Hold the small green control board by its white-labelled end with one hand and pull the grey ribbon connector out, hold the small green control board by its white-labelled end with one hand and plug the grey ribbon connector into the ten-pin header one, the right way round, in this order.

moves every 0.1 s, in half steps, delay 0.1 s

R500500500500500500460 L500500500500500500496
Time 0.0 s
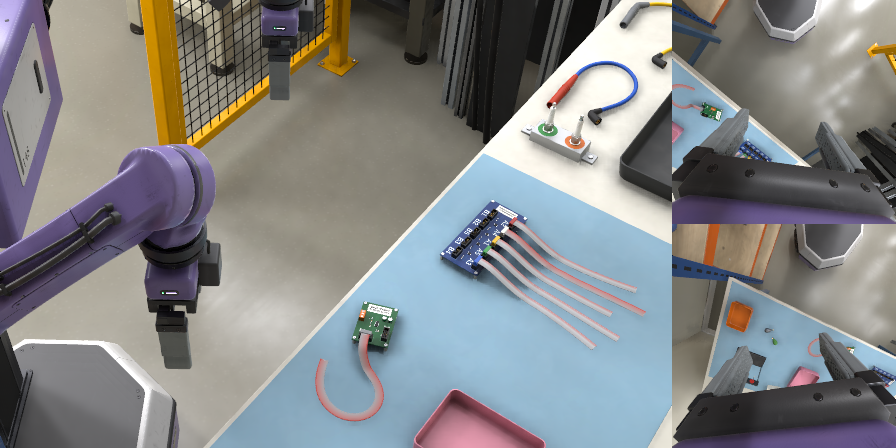C547 R466721418500600500499500600094e395703394 L487729541500600500499500600094e420663591

R512502492494498500460 L501500499497504500500
R529504478486498497460 L502502496494510500500
R565504455466492491476 L505504490490518498500
R604500429448484483500 L510510485489524497500
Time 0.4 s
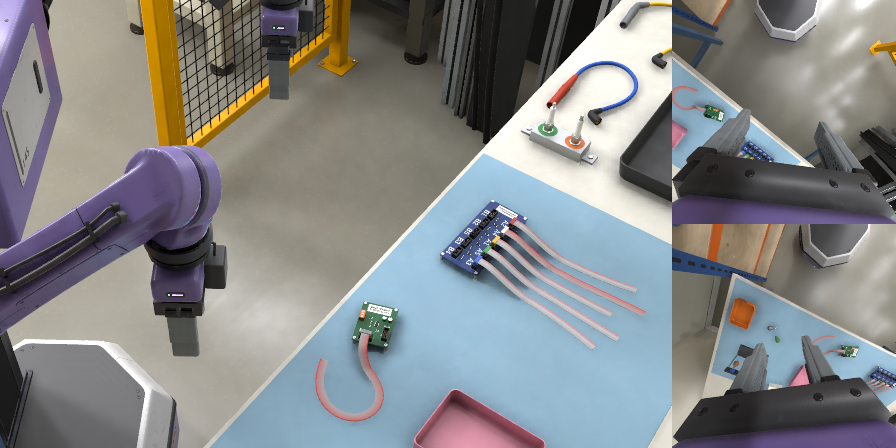C547 R470721415502600493498507600030e397701395 L487729540500600497504503600090e420663592

R643488409429470474500 L516512476486526497500
R670470400416458467500 L519516471485526495500
R686450412408448463500 L524520464485526495500
R693434433406440465500 L525520460485528492500
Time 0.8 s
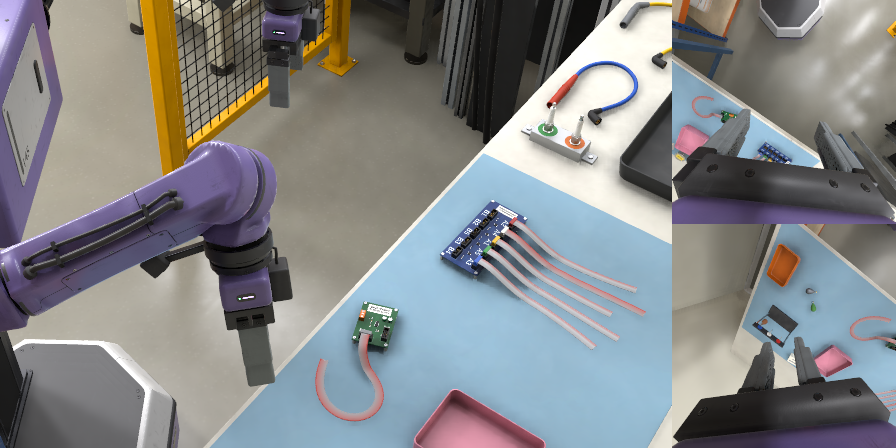C547 R496718399522585453483551584030e407695401 L490731536502599489519511598090e424666594

R693422469406434468500 L527522458485528492500
R691414501407428469500 L528522457485528492500
R684412538410422472500 L528524457485526492500
R675414571410420475500 L528522457486526491500
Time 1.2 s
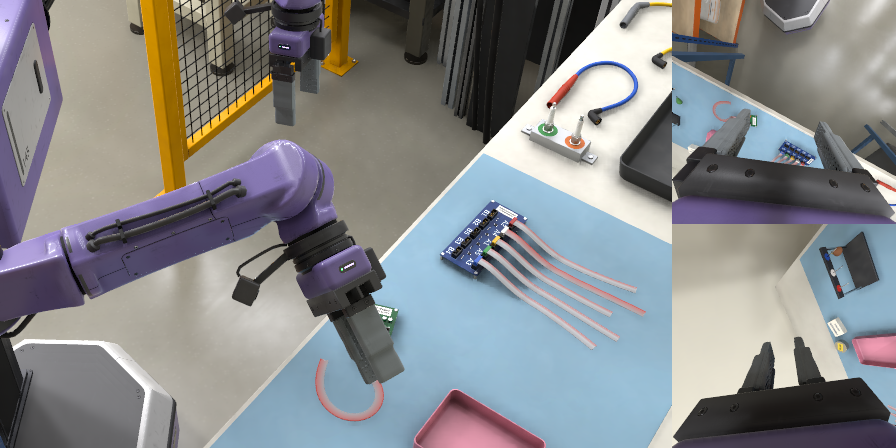C547 R529704396557547433470588536030e418693408 L495735529503598480536518592090e430671594

R658420603413416478500 L525522457486526491500
R641430631414416482500 L525522457485528490500
R619444655416414483500 L527524458485526490500
R600460673415412486500 L528522457486526488500
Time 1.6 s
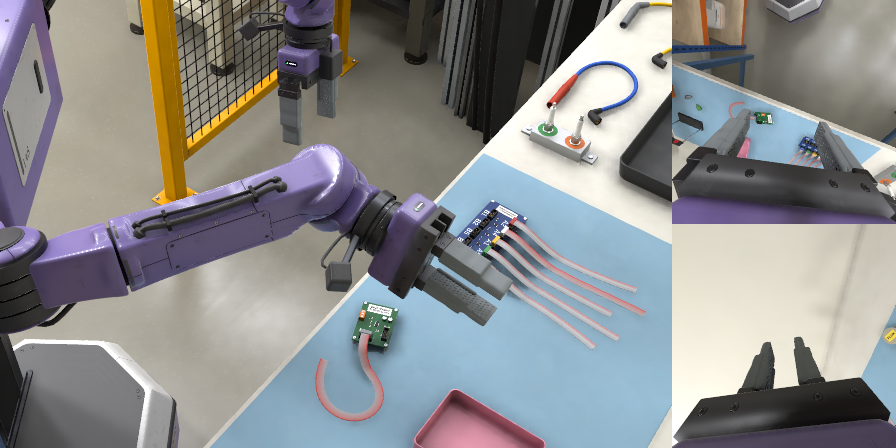C547 R554692415588510455476594476030e427695413 L499739521504596471551523583090e435676593

R575478685418412489500 L528522457486526488500
R551496691418412492500 L527522455486526488500e531540495
R523516690419412496500 L527522455485526487500
R499534685418412498500 L527522458485524487500
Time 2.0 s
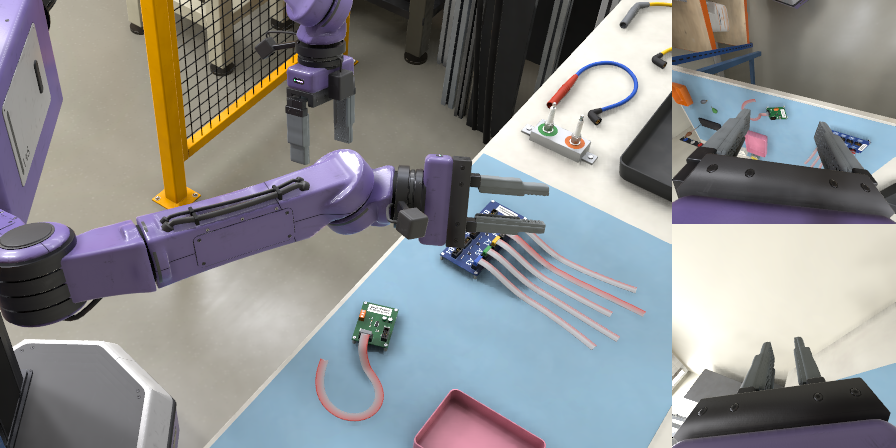C547 R565690447600496503505571430030e431697417 L504743514505593463565525572090e440683591

R474552673418412501500 L527522458486524485500
R453568657418414501500 L527522458486524485500
R437584634416416505500 L527520455486524485500
R425602615416418508500e506474527 L528520457486524483500
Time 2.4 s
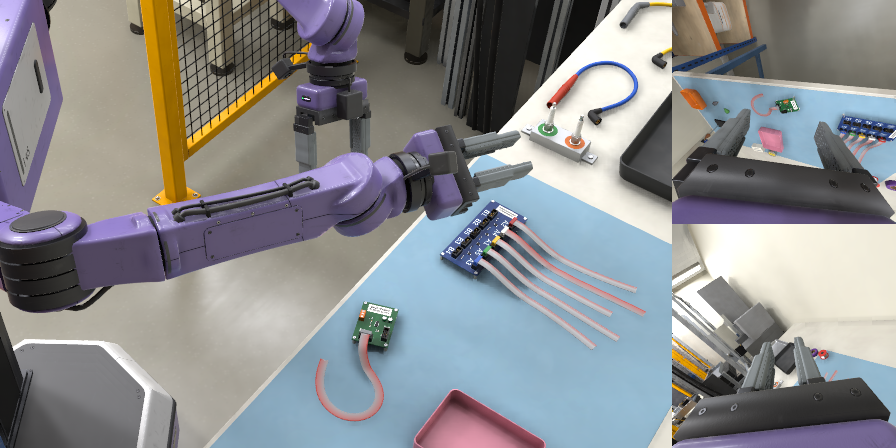C547 R559701474586509549544533416030e433694420 L509747506506589455576525560090e445689589

R418616591412420512500e510476531 L528522457486524483500
R413630568409422514500 L528522457486524483500
R413638539406424517500 L528522457486524483500
R412642512406426520500 L528522457486522483500
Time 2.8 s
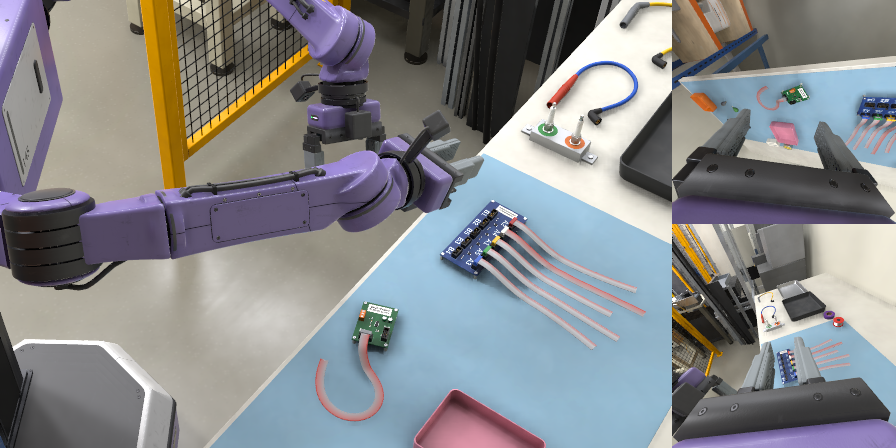C547 R546721488557547568578497437030e435690425 L513751499508584447586521546090e448696585

R414638482405430524500 L527522458486522483500
R419632458402432527500 L527522458488522481500
R425614436402436527500 L527520458486522480500
R434592419407442527500 L527520458486520480500
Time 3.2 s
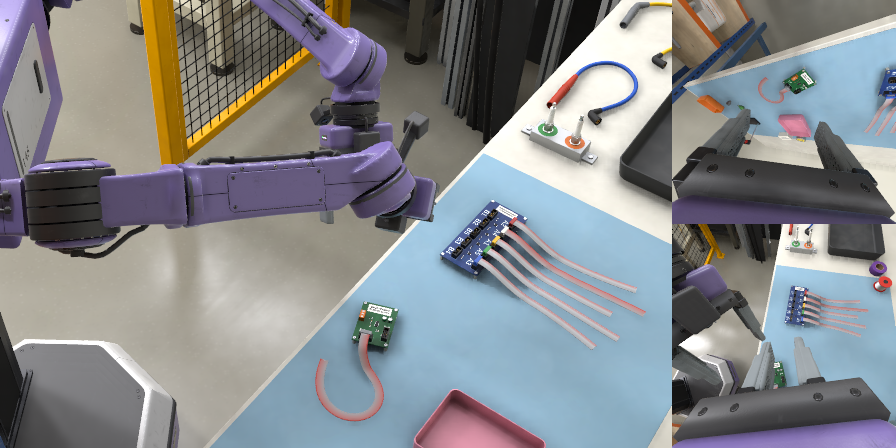C547 R532744483523586546597486478030e439687436 L518755492509579440594514532090e451704580

R447564412419450525500 L525518463486520480500
R460540417430460522500e517502547 L521516467488520478500
R472522433447472517500 L515510475489518480500
R480510453463480513500 L510506482489516483500
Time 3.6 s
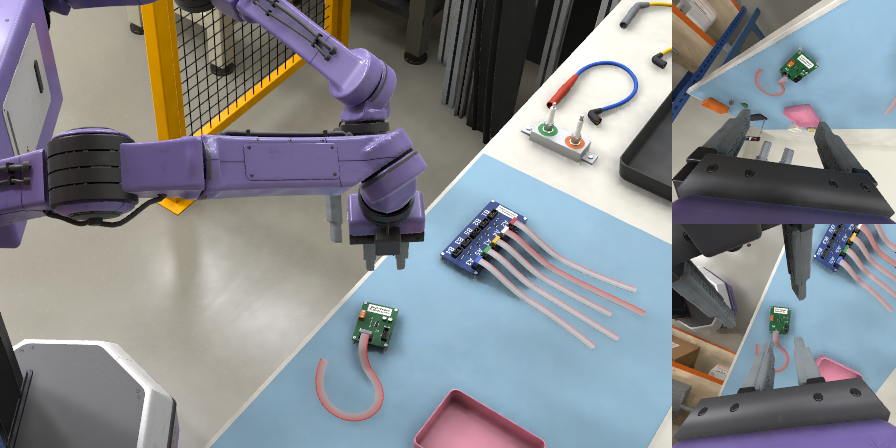C547 R524753469504599510600496508030e442686444 L522757486510574433598505520090e452711576

R489504471477490508500 L507502490492510488500
hold
hold
hold
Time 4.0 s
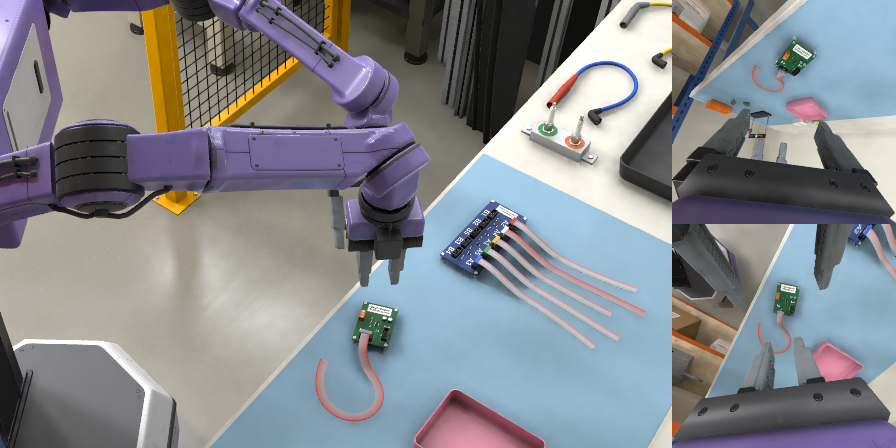C547 R523754466500600500599500513030e442687446 L523758484510571430599500515090e452713576

hold
R499504499 L500504500
R500516500e500516497 L500516500e501518501
R500534500e500532497 L500534500e501536501
R500552500e501548499 L500552500e501550501
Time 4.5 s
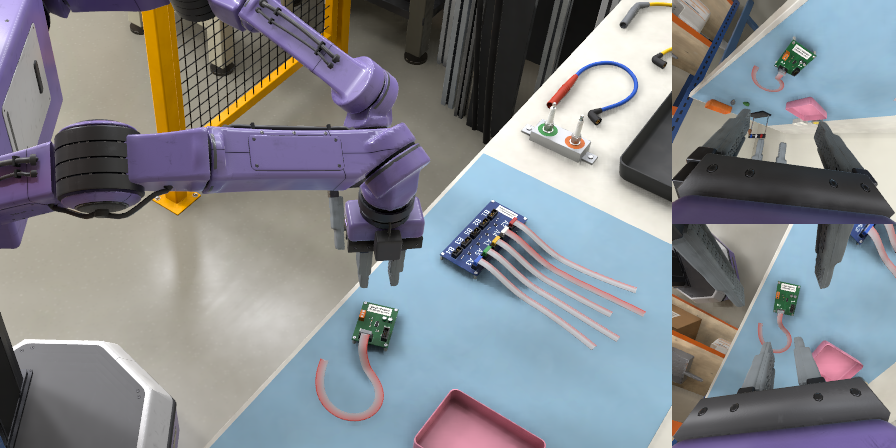C547 R523755466500600500599500513030e442689446 L523759484511571430599500515090e452716576

R500560500e500552500 L500560500e501554501
R500560500e500554500 L500560500e501554501
R499554501e500552500 L500554500e501552501
R499548501e500550500 L499550501e500550500
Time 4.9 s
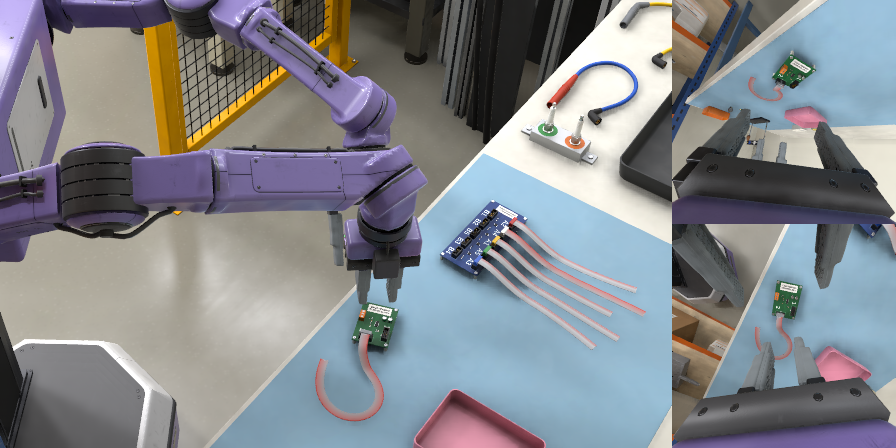C547 R523765465500600500599500513030e443698446 L523769484510571430599500515090e452725576

R499548501e500550500 L500548500e500550500
R500548500e500550500 L500550500e500550500
R500548500e500550500 L500548500e500550500
R500542500e499550501 L500544500e499548501
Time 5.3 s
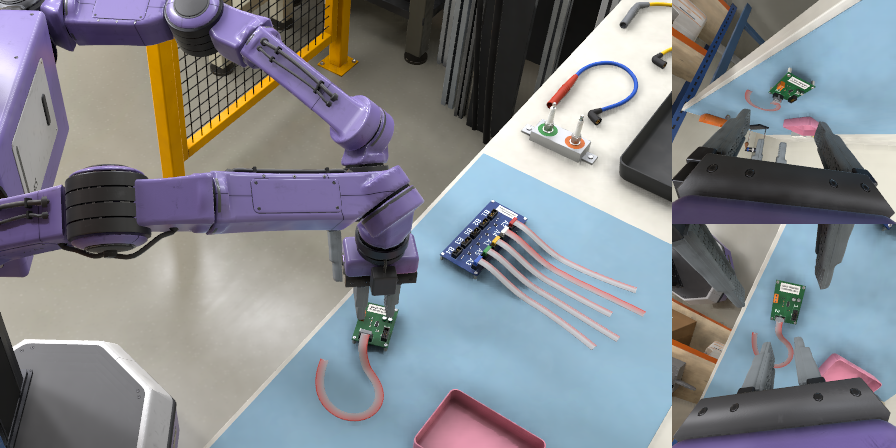C547 R523774466500600500599500513030e443706446 L523778484511571430599500515090e452734576

R500532500e499542501 L500530500e499540501
Re499526501 L500516500
hold
hold
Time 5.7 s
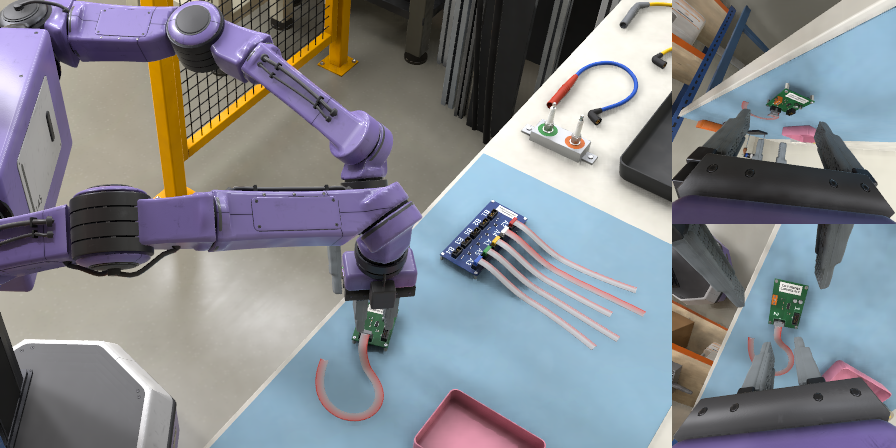C547 R523779466500600500599500513030e442712446 L523783484511571430599500515090e452739576

hold
hold
R498506504 L500508494500500500504
R498512510 L502518487
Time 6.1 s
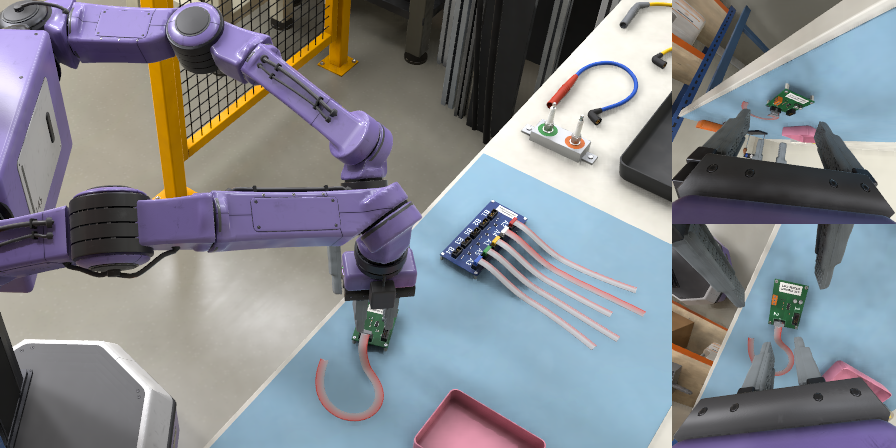C547 R523779466500600500599500513030e442712446 L523783484511571430599500515094e452739576

R498520521 L505532479
R498526527 L506542472
R499526525 L508544471500498500500
R498520518 L505542473501498499494
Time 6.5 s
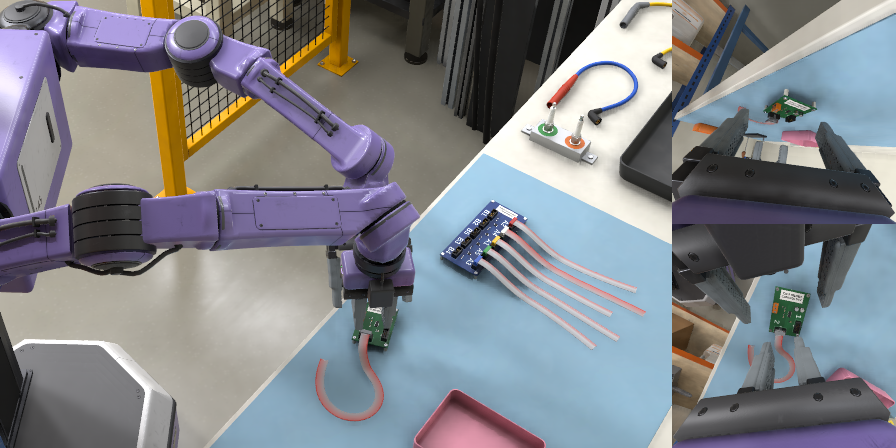C547 R523782469500600500599500513030e443712447 L524788481510571430599501515094e452742572

L503530480
R498504504 L502520487
hold
L501506499
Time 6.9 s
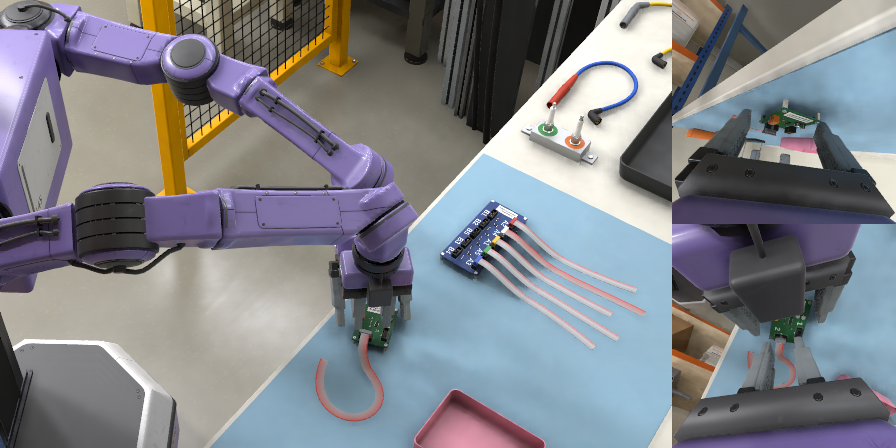C547 R523784471500600500599500513030e443712448 L524793477511571431599500516088e450747565

hold
L500502500500500500460
L500500500500500500460
L500500500500500500460
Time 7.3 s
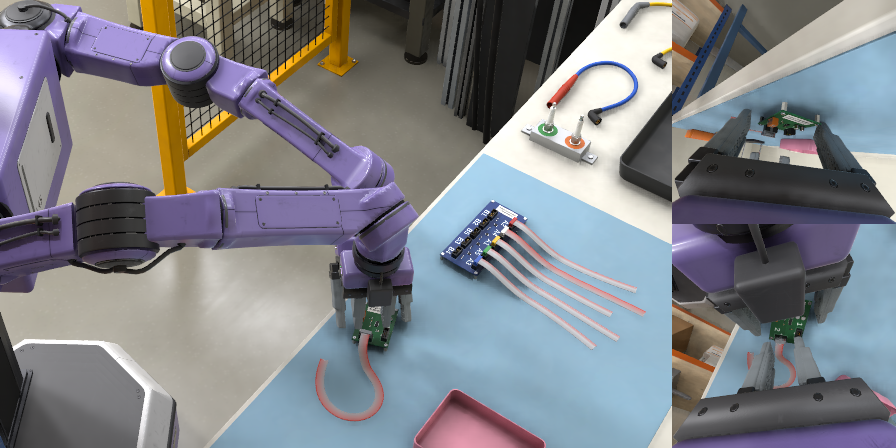C547 R523784471500600500599500513030e443712448 L524794477511571431599500516074e450747565

L499500499499500499460
L500500500499500499490
L500500500500500500490
L500500500500500500490
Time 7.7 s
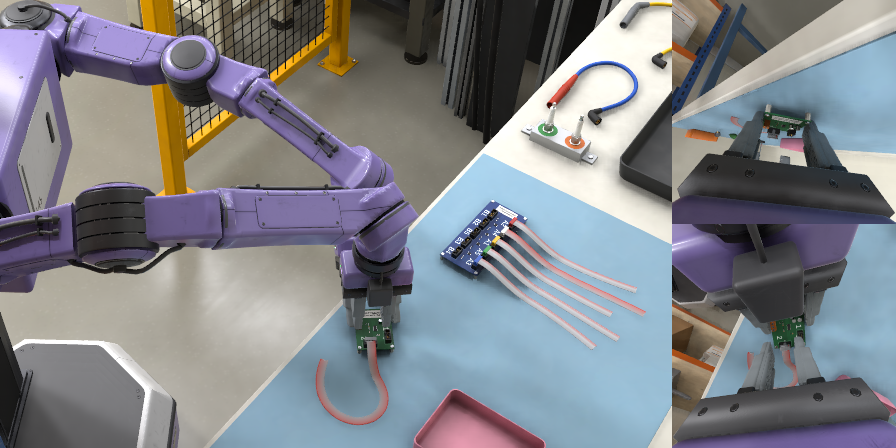C547 R523784471500600500599500513030e443712448 L524794477512571430599500516055e451747565

hold
hold
hold
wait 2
L500496503500498500500
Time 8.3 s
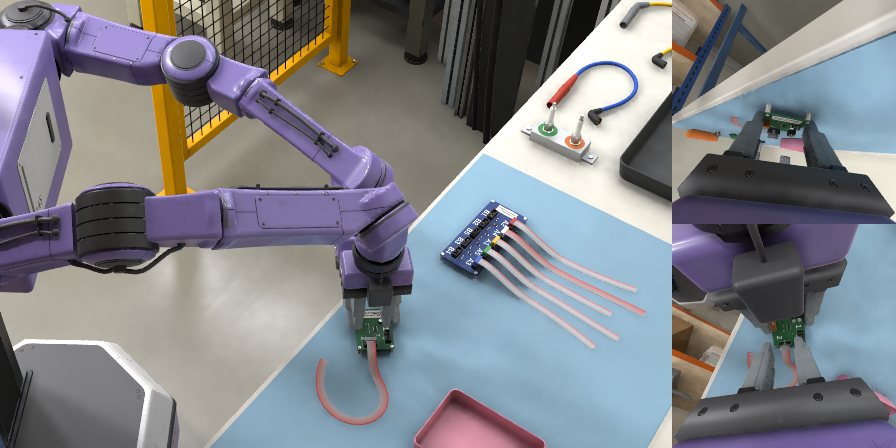C547 R523784471500600500599500513030e443712448 L524794477512571430599500516055e451747565

L500494506500496500500
L500494511500494500500
L495496515
L495500515499494501500
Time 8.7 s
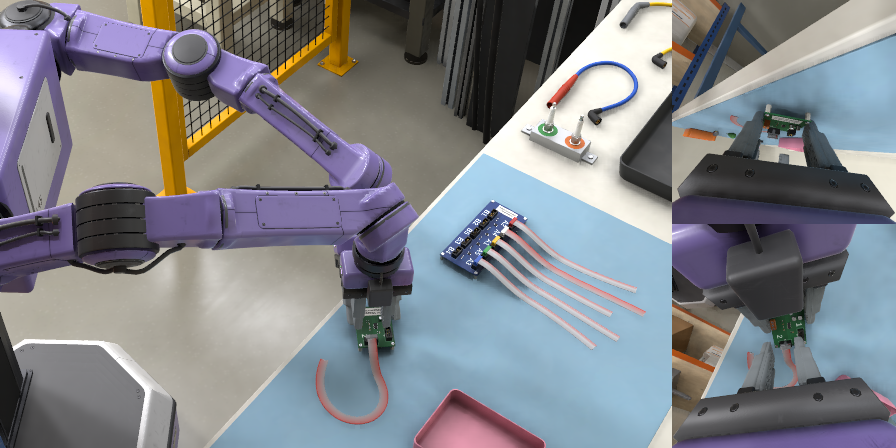C547 R523784471500600500599500513030e443712448 L524793479513571431598500519055e451745569

L495502515
L498504510500494500500
L500504506500496500510
L500502503500498500508
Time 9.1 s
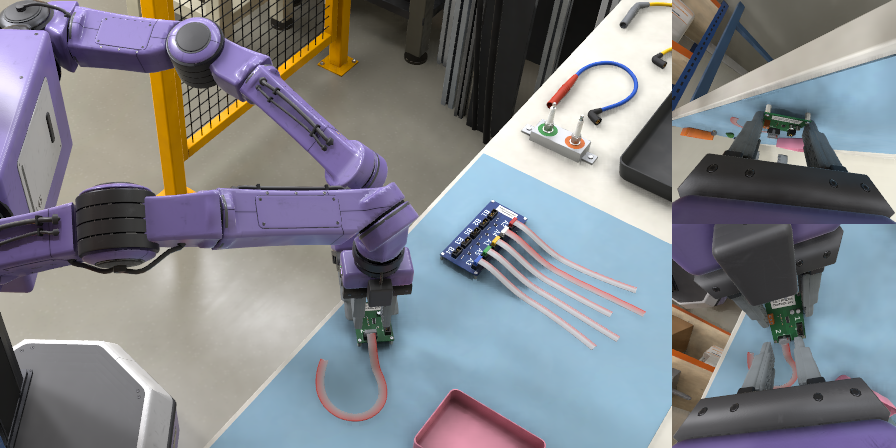C547 R523784471500600500599500513030e444712448 L524794481515571431598500522057e452743573

hold
L499500499500500500500
L499500499
L499500499500502500500
L499500499500506500500
